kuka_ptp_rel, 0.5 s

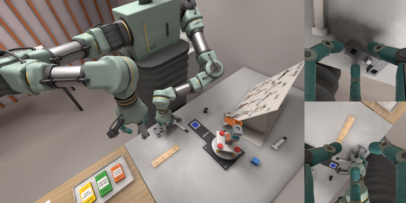R joints 115 64 -112 122 -113 103 23, 399 -325 315, 0 0 -100, -100 0 0, 50, tips 0 -33 146, 29 16 146, -29 17 146. L joints 56 -9 -101 91 89 -105 -79, 288 -147 28, 0 0 -100, 80 -60 0, 44, tips 0 30 146, 26 -15 146, -26 -15 147. Torso joints 439. Base. Camera 675 -383 725, -63 30 -72, 56 82 -14

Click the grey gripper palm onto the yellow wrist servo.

R: GRIP(50.2)
L: PTP_REL {A1 -0.55, A2 -0.05, A3 -0.22, A4 -0.75, A5 -0.78, A6 0.63, A7 -0.70}
L: GRIP(27.9)
L: SET_thumb({thumb_x 0.0, thumb_y -6.5, thumb_z 0.0})
L: SET_index({index_x -5.9, index_y 2.6, index_z -0.1})
L: SET_middle({middle_x 6.0, middle_y 3.2, middle_z 0.0})
